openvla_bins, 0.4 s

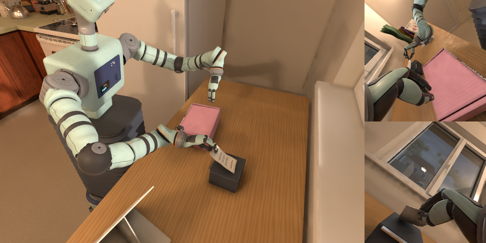R 120 107 782, 78 57 26, 53 -38 -75, 0, tips 12 35 103, 18 42 105, 4 47 105. L 143 -108 1009, 4 78 63, 18 -62 76, 6, tips 12 -30 105, 18 -49 106, 4 -49 105. Base. Camera 1497, -2 -77 -63

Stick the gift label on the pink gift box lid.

120 77 132 128 126 124 0 128 128 128 128 128 128 128 128 128 128 128 128 128 128 128 19 128 128 128 128 128 128 128 128 128 128 128 128
